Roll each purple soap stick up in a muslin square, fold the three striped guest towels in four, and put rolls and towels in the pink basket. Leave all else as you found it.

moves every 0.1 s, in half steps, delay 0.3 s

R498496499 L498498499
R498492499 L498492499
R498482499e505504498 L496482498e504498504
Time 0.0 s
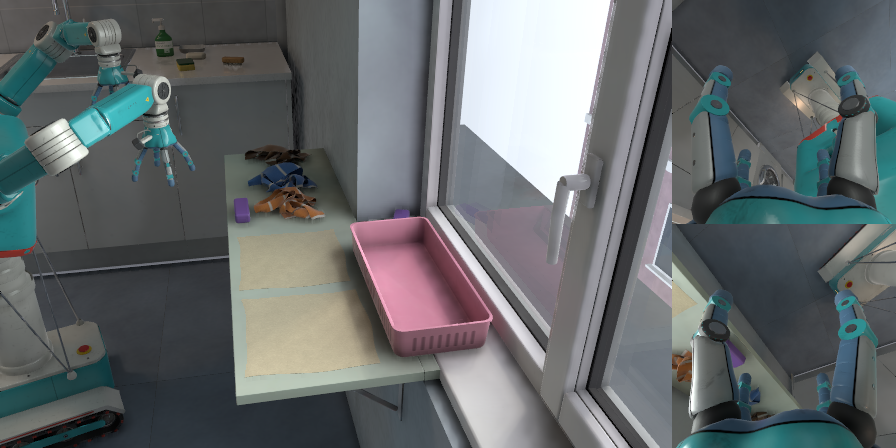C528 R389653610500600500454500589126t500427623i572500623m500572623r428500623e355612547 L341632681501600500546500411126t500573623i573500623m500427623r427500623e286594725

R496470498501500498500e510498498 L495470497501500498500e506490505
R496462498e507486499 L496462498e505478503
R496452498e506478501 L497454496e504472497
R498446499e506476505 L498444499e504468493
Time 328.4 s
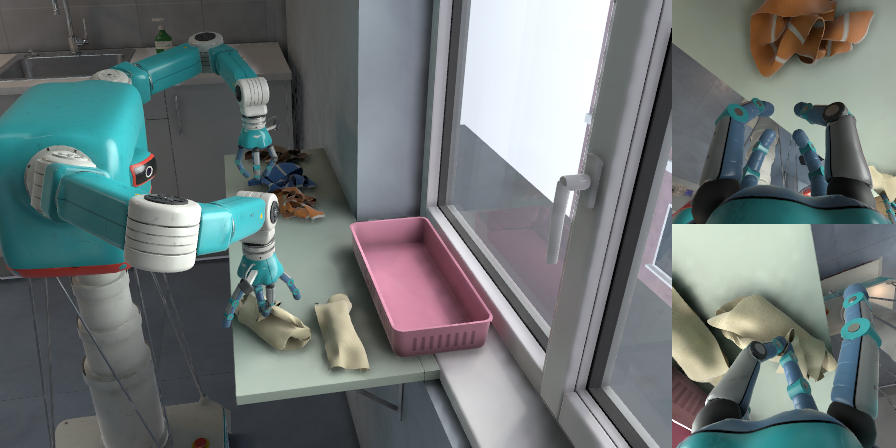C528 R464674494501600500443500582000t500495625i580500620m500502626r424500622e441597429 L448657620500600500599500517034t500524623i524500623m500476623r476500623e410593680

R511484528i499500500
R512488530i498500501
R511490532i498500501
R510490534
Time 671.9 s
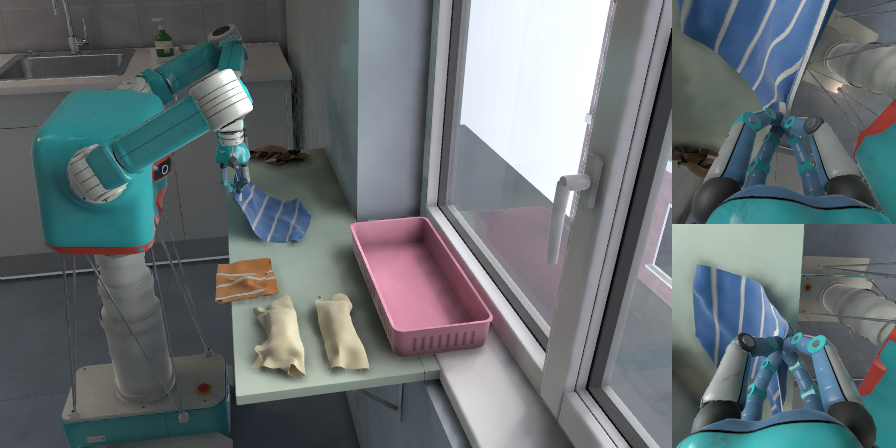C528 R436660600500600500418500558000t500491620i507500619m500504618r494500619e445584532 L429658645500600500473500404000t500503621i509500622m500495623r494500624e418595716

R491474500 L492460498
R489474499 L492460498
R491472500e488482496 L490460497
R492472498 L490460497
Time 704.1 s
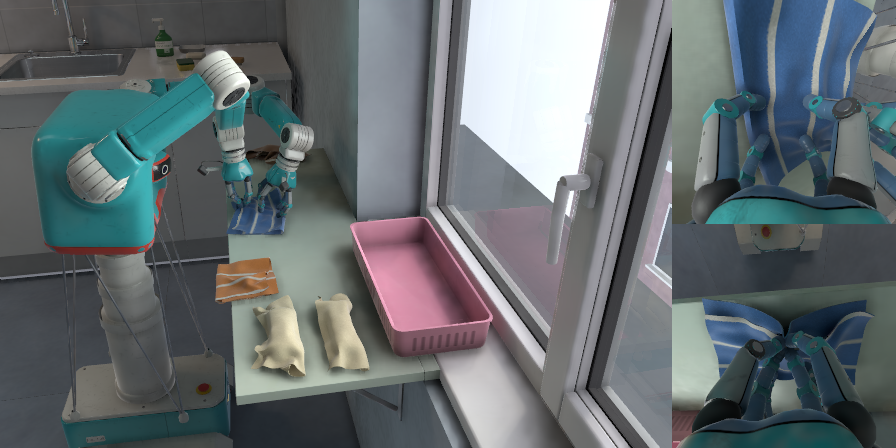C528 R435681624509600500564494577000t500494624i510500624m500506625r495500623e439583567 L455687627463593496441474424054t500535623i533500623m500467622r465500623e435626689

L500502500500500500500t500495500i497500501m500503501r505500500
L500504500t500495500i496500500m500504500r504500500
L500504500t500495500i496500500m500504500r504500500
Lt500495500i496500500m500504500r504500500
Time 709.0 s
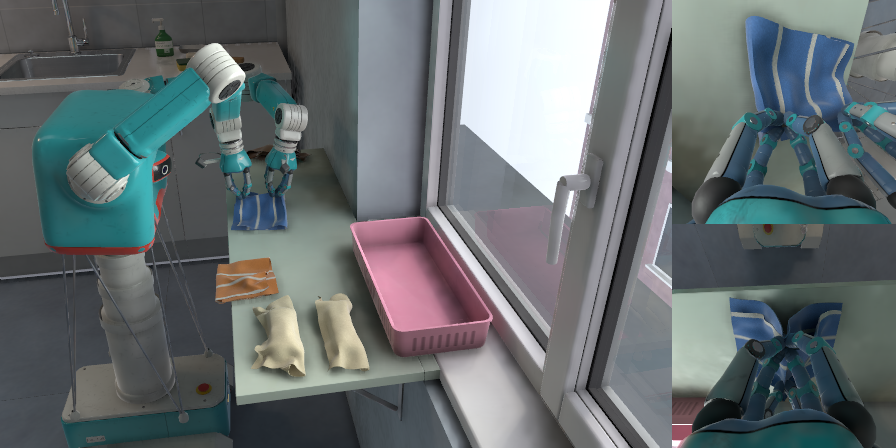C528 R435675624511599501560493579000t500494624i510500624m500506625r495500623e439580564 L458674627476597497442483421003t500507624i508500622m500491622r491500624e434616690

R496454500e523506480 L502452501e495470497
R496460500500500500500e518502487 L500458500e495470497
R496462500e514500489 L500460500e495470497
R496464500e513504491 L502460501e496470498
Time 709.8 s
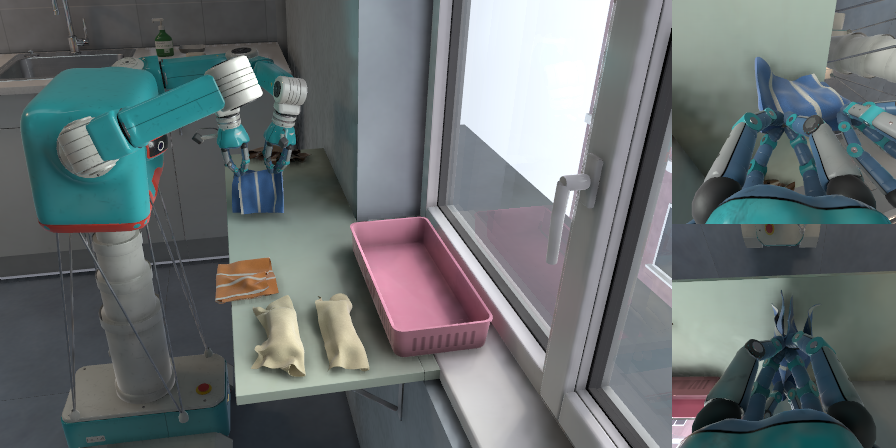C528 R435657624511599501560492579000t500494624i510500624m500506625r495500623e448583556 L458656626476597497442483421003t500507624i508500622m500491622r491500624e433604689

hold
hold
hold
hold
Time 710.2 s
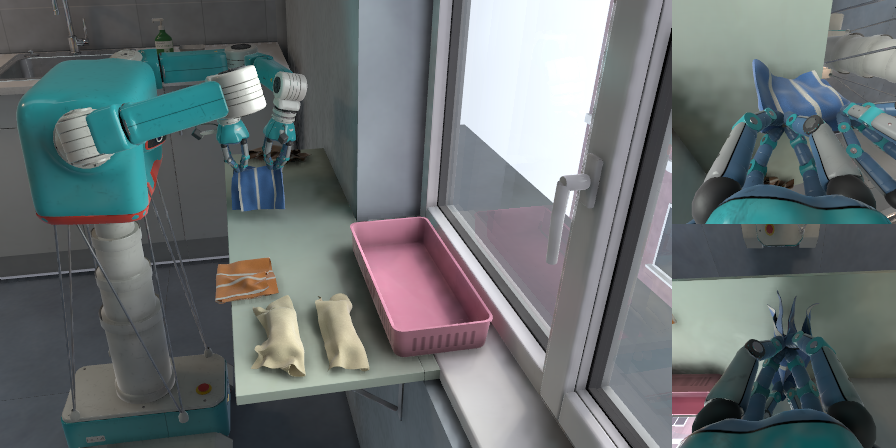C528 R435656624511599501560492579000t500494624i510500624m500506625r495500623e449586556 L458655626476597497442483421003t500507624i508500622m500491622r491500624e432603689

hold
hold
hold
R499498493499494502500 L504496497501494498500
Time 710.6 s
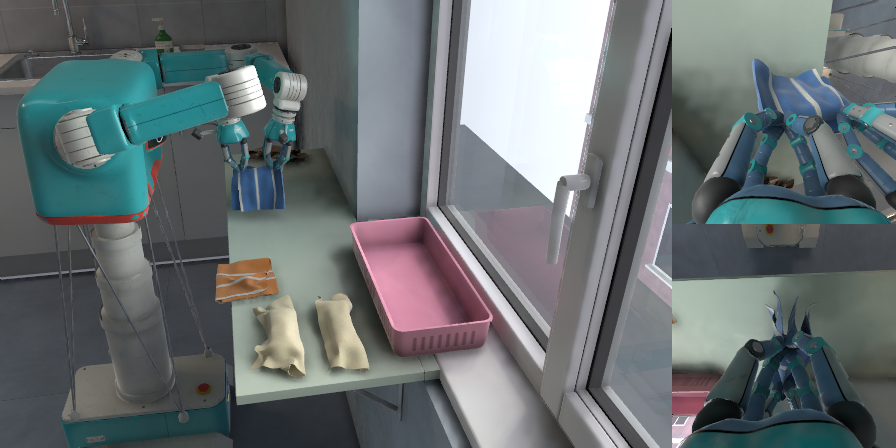C528 R435656624511599501560492579000t500494624i510500624m500506625r495500623e449586555 L458655626476597497442483421003t500507624i508500622m500491622r491500624e432603689

R505498485499486502500 L504496496501488498500
R510498476502480501500 L506496492501480498500
R512498470502476501500 L508494488502476496500
R513498469500474500500 L508494488502474496500
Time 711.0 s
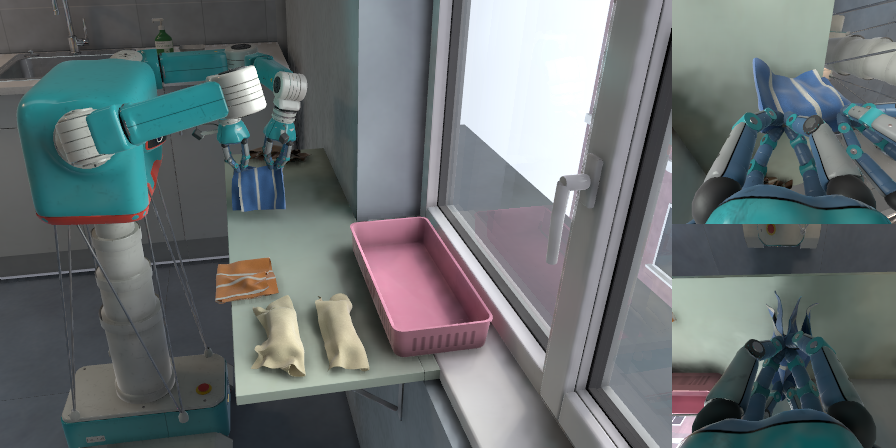C528 R436655622511599502556493582000t500494624i510500624m500506625r495500623e450586554 L459655626477597496445484418003t500507624i508500622m500491622r491500624e432602689

R515496470500474500500 L506496487502474496500
R514496471500474500500 L505496489502474496500
R515496470501474498500 L506494487502474496500
R515496470501474498500 L506494487502474496500
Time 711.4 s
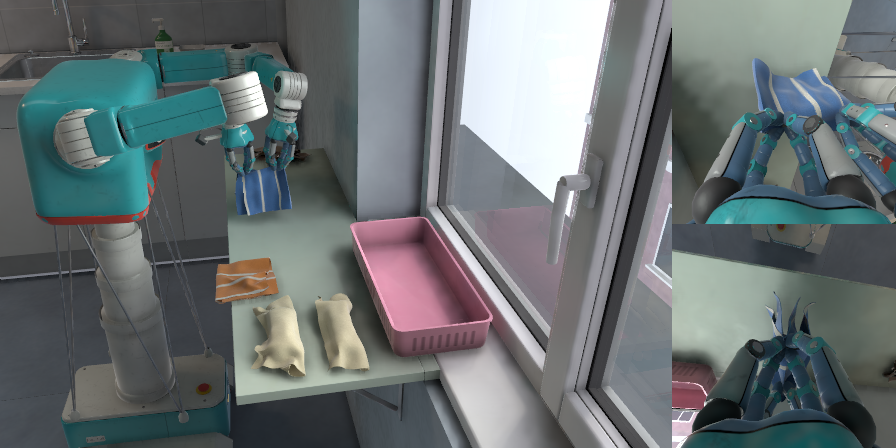C528 R440655616510599505540492591000t500494624i510500624m500506625r495500623e451587545 L461654623480598493462486409003t500507624i508500622m500491623r491500624e433602688

R515496470500474500500 L505494489502474496500
R515496470500474500500 L505496489500474496500
R517496470500474500500 L506496487502476496500
R517496470500474500500 L508494488502474496500
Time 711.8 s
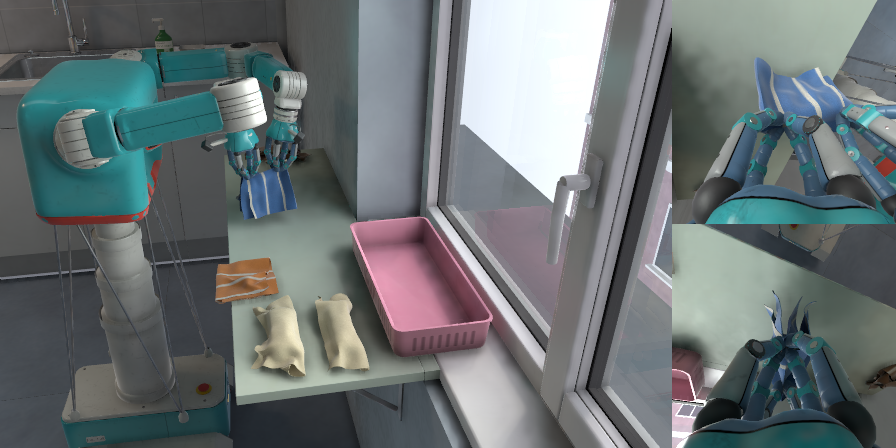C528 R443655609510599507520491597000t500494624i510500624m500507625r495500623e452588536 L462654621484598491480488403002t500507624i508500622m500491623r491500624e433601687

R515498470500474500500 L506494487502474496500
R514498471500474500500 L505496489502474496500
R516496472501474498500 L506496487502474496500
R519496471500474500500 L506496487501474498500
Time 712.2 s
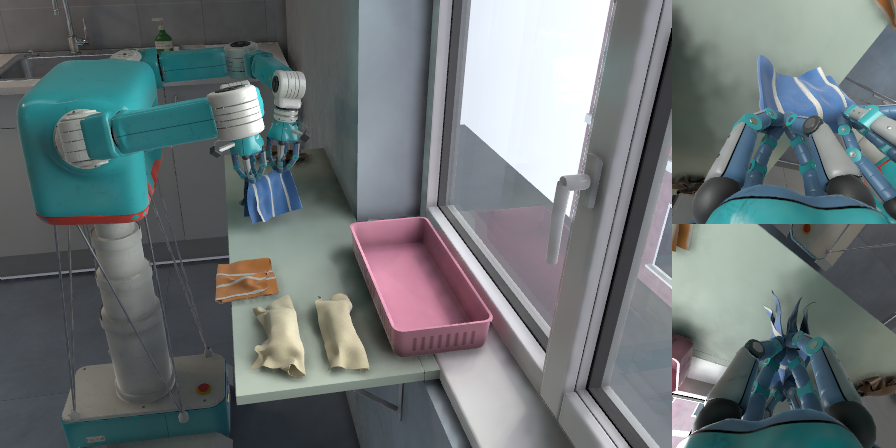C528 R448655603509599510500490600000t500494624i510500624m500507625r495500623e451589527 L464653618489599489499489401002t500507624i508500622m500491623r491500624e433600686

R519498471500474500500 L504498487501474498500
R520500474500474500500 L505498485501474498500
R521500475500474500500 L504498484500474500500
R523500476500474500500e493502474 L504498484500474500500i471500477
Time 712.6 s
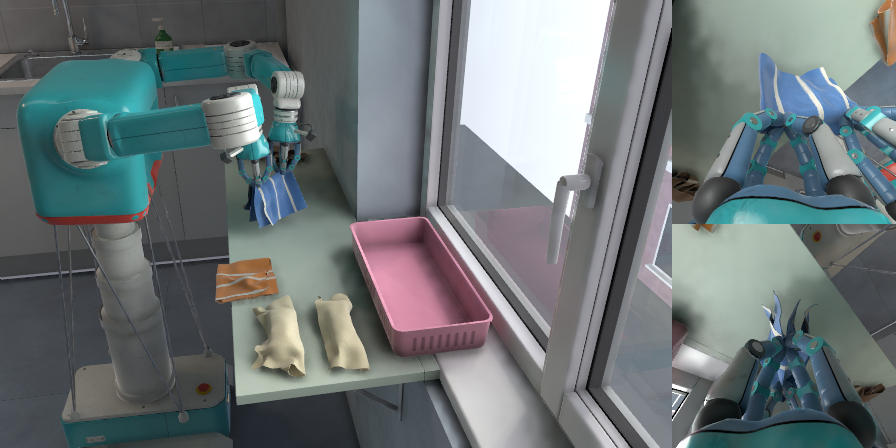C528 R452655597507599512481490598000t500494624i511500624m500507625r496500622e450590519 L466654615492599488519490402002t500506624i508500622m500491623r491500624e433599684

R522500478500474500500e493498479 L504498484500474500500
R522498478500474500500 L503498481500474500500
R523498476500474500500 L503500481500474500500
R523500476500474500500 L501500480500474500500r532500474
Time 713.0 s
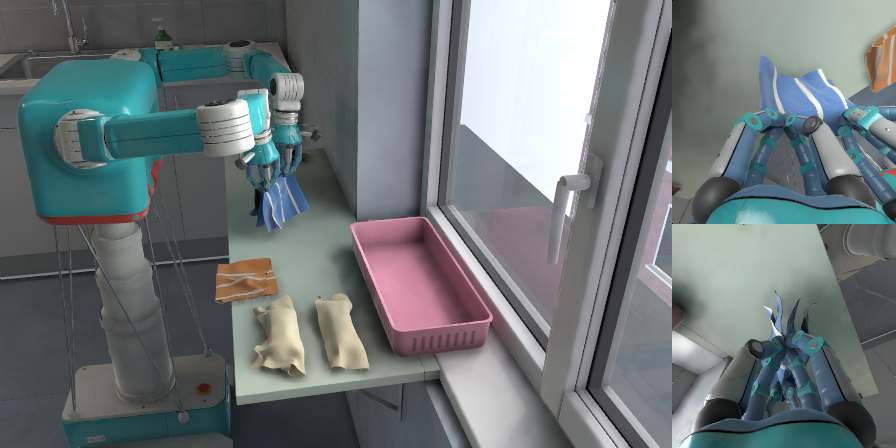C528 R457655592504599513461490592000t500493624i511500624m500506625r496500622e448591513 L467654611495599487538490408002t500506624i508500622m500491623r491500624e433599681

R525498477500474500500 L501498480500474500500
R524498479500474500500 L502498483500474500500
R522500478500474500500 L502500483500474500500
R522500478500474500500 L503500481500474500500
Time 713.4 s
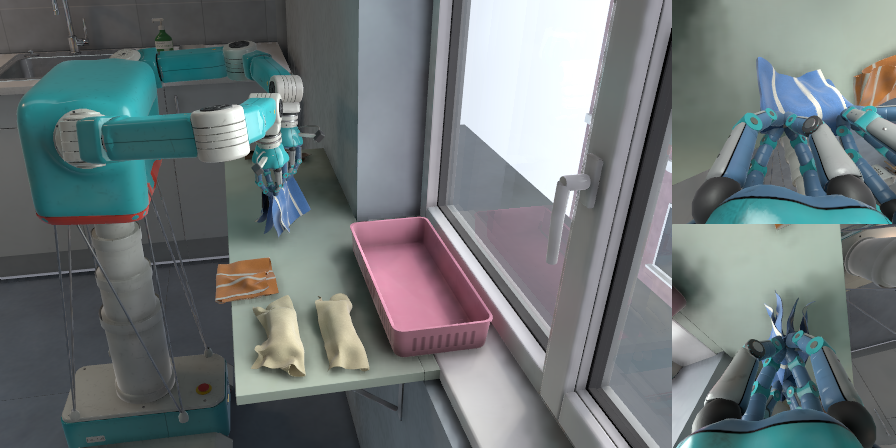C528 R463656586502599514444489582000t500493624i511500624m500506625r496500622e447592509 L468654607497599486556490418002t500506624i508500622m500491623r491500624e433598677

R523498476501474498500 L503498481501474498500
R523498476500474500500 L503498481501474498500
R522498478500476500500 L502498483500474500500
R518500482500480500500 L502498487500480500500
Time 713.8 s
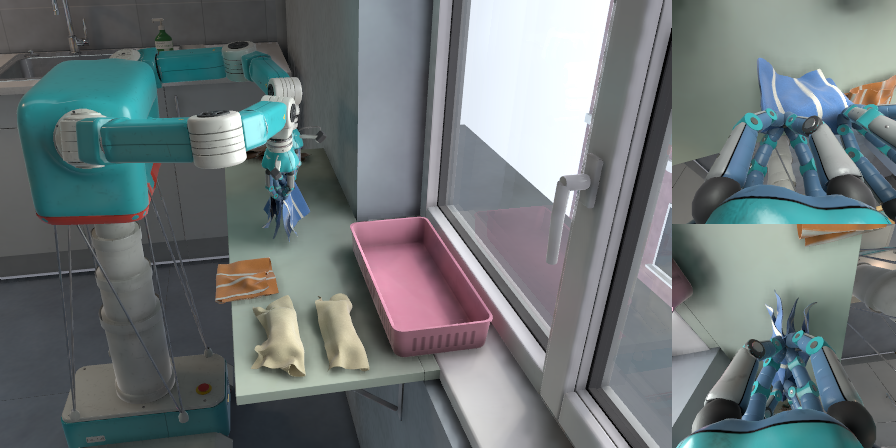C528 R468656582499599514430489571000t500493624i511500624m500506625r496500622e446594506 L469655603500599485569490429003t500506624i508500622m500491623r491500624e434598675

R511500487500486500500 L500498491500486500500
R504498493
hold
hold
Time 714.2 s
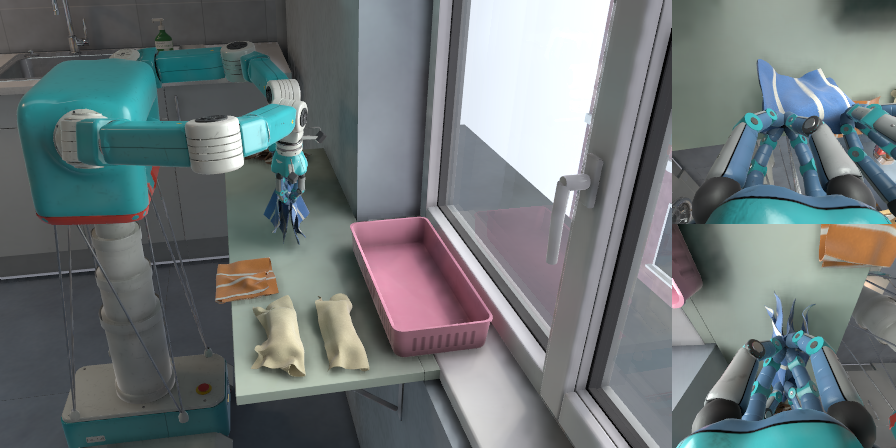C528 R472657577497599514419489557000t500493624i511500624m500506625r496500622e445595504 L470655600503599486581489442003t500506624i507500622m500490623r491500624e433598671

hold
hold
hold
hold
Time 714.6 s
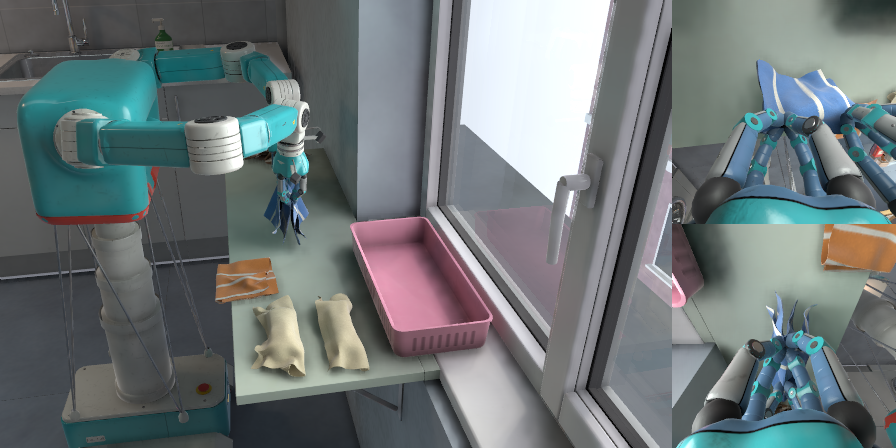C528 R473657577497599514419489557000t500493624i511500624m500506625r496500622e445595504 L470655599503599485581489443003t500506624i507500622m500490623r491500624e433598670

hold
hold
hold
hold
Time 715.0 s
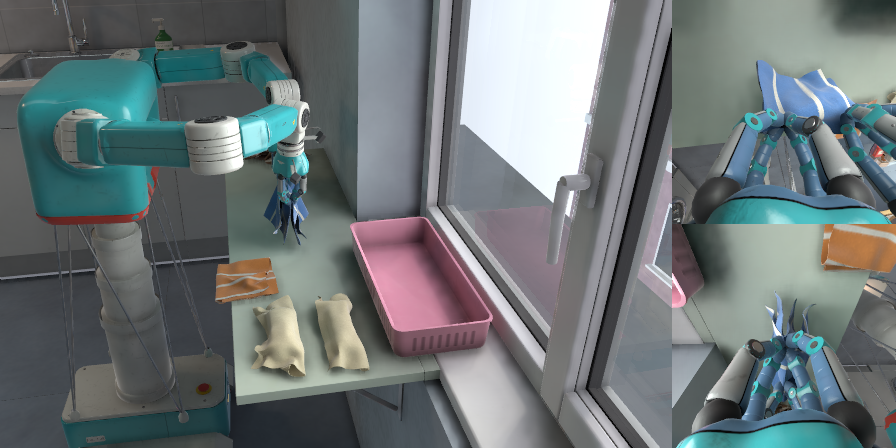C528 R473657577497599514419489557000t500493624i511500624m500506625r496500622e445595504 L470655599503599485581489443003t500506624i507500622m500490623r491500624e433598670

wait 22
R488498496 L490498502
R479498494499500502500 L480498499501500503500
R470498494 L468498497
R463498493498500504500 L462498496500500504500
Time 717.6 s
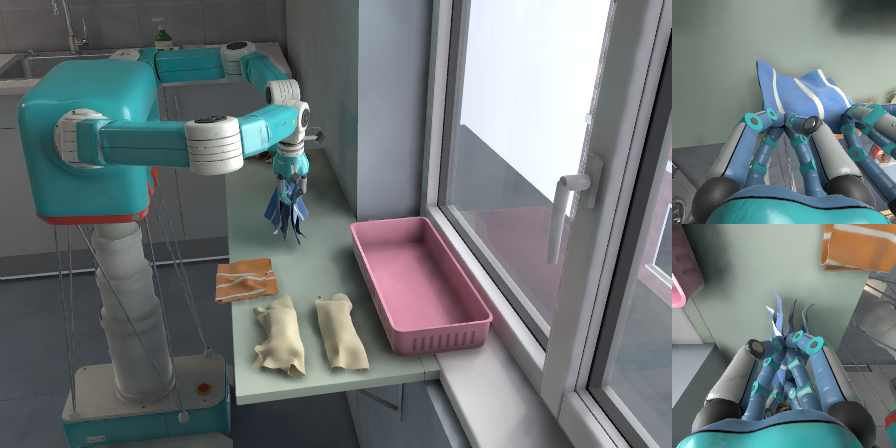C528 R472657577497599514419489557000t500493624i511500624m500506625r496500622e445595503 L469655599503599485582489443003t500506624i507500622m500490623r491500624e433597671

R460496491498500504500 L460498496
R458496490498500504500e491490487 L460498496500500504500
R458496490498500504500e491490487 L460498496500502504500
R459498493498502504500e493496487 L460498496500502504500
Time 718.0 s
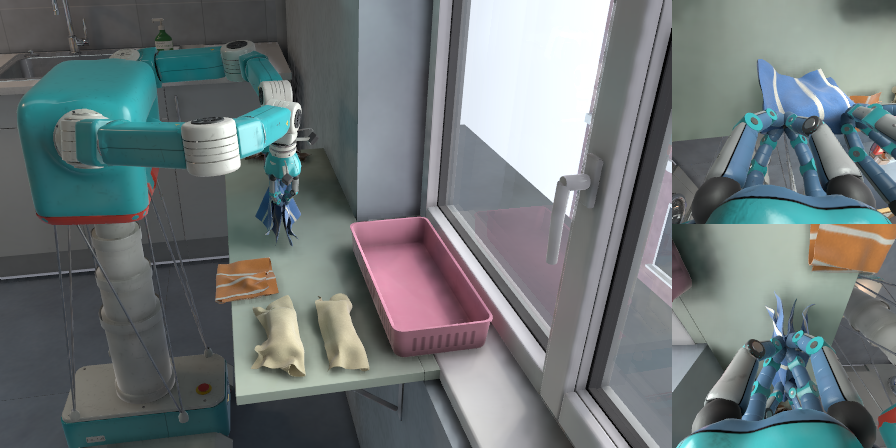C528 R466657576494599514419488557000t500493624i511500624m500506625r496500622e444595501 L463655598501599485582491443003t500506624i507500622m500490623r491500624e433597672

R460498491498502504500e493498487 L460498496500500504500
R460498491500500504500e493498487 L460498496500500504500e504506506
R459498493500500504500e492496489 L460498496500500504500
R460498491498500504500 L460498496500500504500
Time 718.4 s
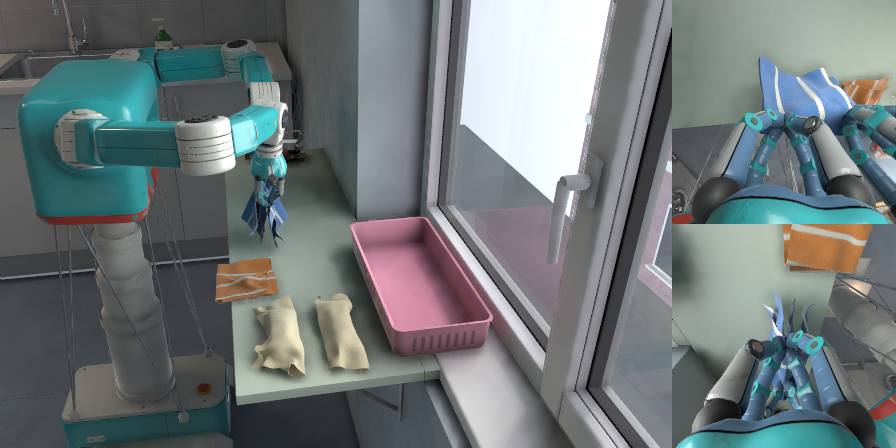C528 R457656574492599513419486557000t500493624i511500624m500506625r496500622e442593498 L454655596498599485582493443003t500506624i507500622m500490623r491500624e433596673

R458496490498500504500 L458496495
R457496492497500505500 L458498495500500504500
R458498490 L460498496
R460498491498500504500 L460498496500502504500
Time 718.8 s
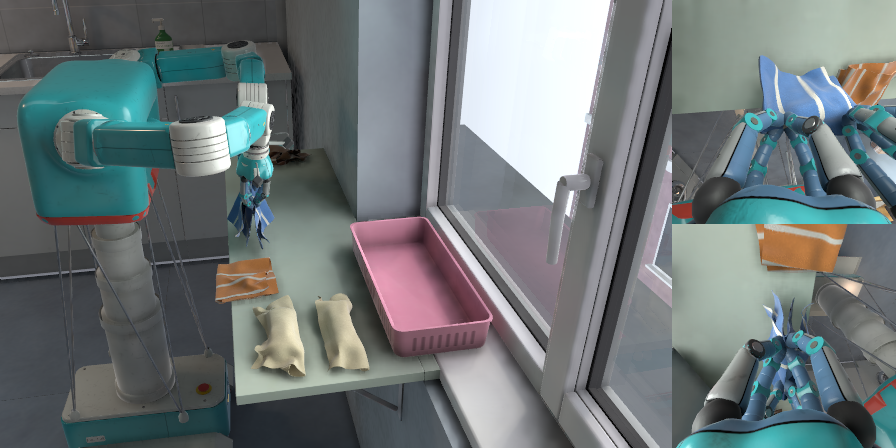C528 R449656573489599513419484557000t500493624i511500624m500506625r496500622e440593495 L446655595495599484582495443003t500506624i507500622m500490623r491500624e433597673

R460498491500500504500 L458498495500502504500
R458498490500502504500 L458500495500500504500
R458498490498502504500 L460500496500500504500
R460496491498500504500 L460498496500500504500
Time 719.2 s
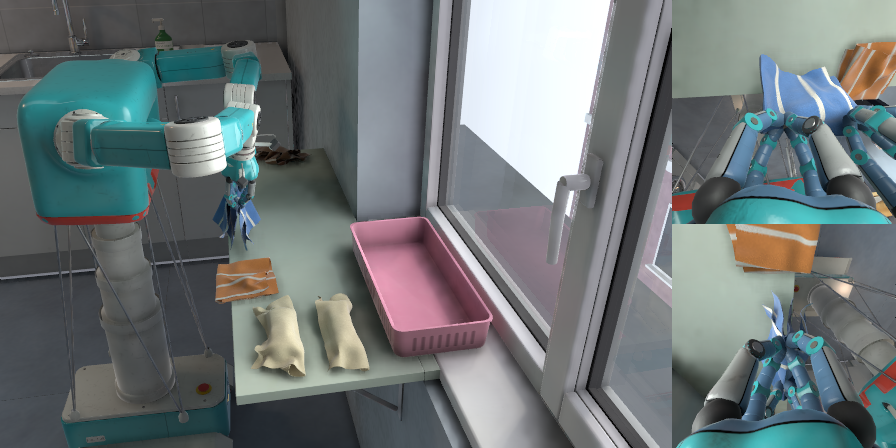C528 R440656571486598512420482557000t500493624i511500624m500506625r496500622e439592493 L437655593492598484582497443003t500506624i507500622m500490623r491500624e433597673

R459496493498500504500 L458498495500500504500
R457498492497500505500 L458498495500502504500
R460498491 L460498496500502504500
R464500491498500504500 L462502496500500504500
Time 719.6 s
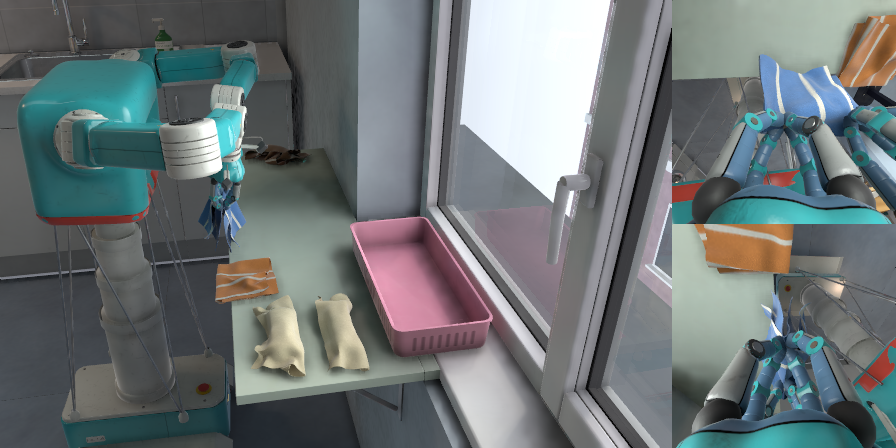C528 R433656570484598512420480557000t500493624i511500624m500506625r496500622e438592492 L430656592490598484582499443003t500506624i507500622m500490623r491500624e433597672

R468508493e499498497 L468508497
R476514495 L479514498
R486508497499500502500 L488510501499502502500
hold
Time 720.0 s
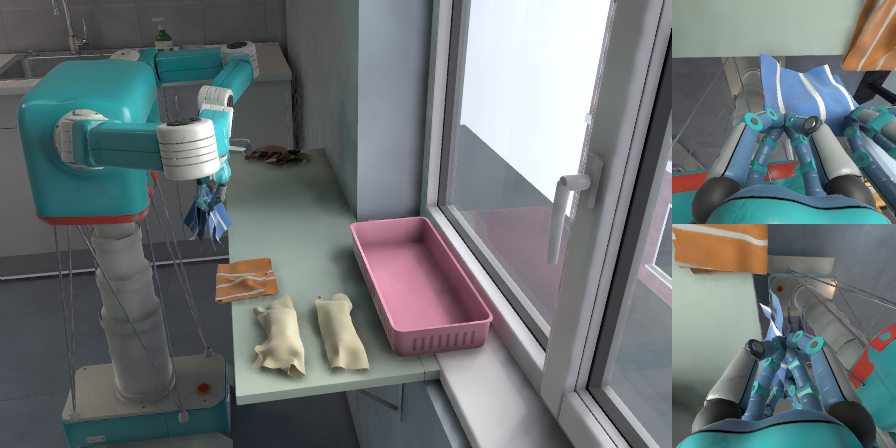C528 R424657568481598511421478557000t500493624i511500624m500506625r496500622e437592491 L421656590487598483582501443003t500506624i507500622m500490623r491500624e433598670

hold
hold
hold
R499516497 L497514501
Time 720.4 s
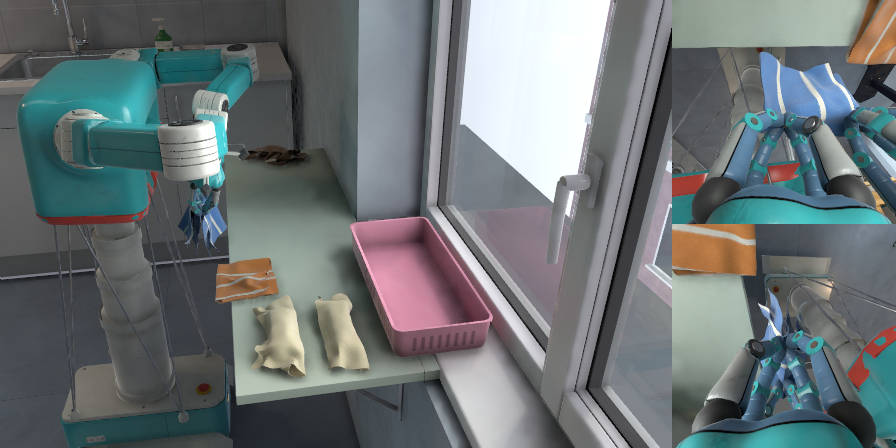C528 R422659568480597511421477557000t500493624i511500624m500506625r496500622e437593491 L419658590486597483582501443003t500506624i507500622m500490623r491500624e433599670

R497532496 L497532501
R496536498 L496538503
R498536499 L498536504
R500534500 L501534503
